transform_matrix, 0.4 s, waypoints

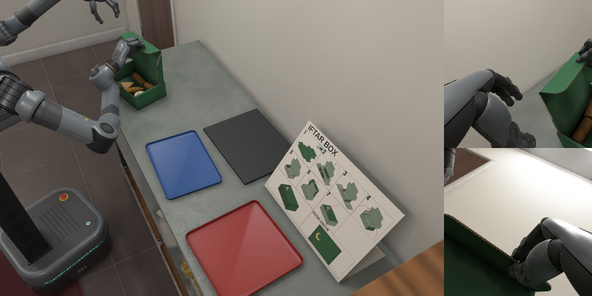R 638 -107 242, 96 -1 -26, 26 0 96, 0, tips 16 36 123, 24 51 125, 6 51 123, -13 51 121. L 658 128 277, 13 -35 -93, -80 52 -30, 60, tips 17 -9 124, 27 -85 125, 6 -85 125, -16 -85 121. Base. Camera -158 -1345 1128, 50 47 -73, 69 -73 0
right matrix: 0.013 0.264 0.964 0.638 1.000 0.001 -0.014 -0.107 -0.005 0.964 -0.264 0.242; gripper: 0.000; thumb: 0.016 0.036 0.123; index: 0.024 0.051 0.125; middle: 0.006 0.051 0.123; ring: -0.013 0.051 0.121
left matrix: -0.587 -0.799 0.127 0.658 -0.781 0.518 -0.349 0.128 0.214 -0.304 -0.928 0.277; gripper: 0.060; thumb: 0.017 -0.009 0.124; index: 0.027 -0.085 0.125; middle: 0.006 -0.085 0.125; ring: -0.016 -0.085 0.121
base: 0.000 0.000 0.000

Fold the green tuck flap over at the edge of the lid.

right matrix: 0.067 0.413 0.908 0.633 0.998 -0.026 -0.062 -0.103 -0.002 0.911 -0.413 0.225; gripper: 0.004; thumb: 0.016 0.033 0.123; index: 0.024 0.054 0.125; middle: 0.006 0.055 0.124; ring: -0.013 0.054 0.121
left matrix: -0.587 -0.800 0.125 0.659 -0.781 0.518 -0.350 0.129 0.215 -0.303 -0.929 0.276; gripper: 0.059; ring: -0.016 -0.086 0.121
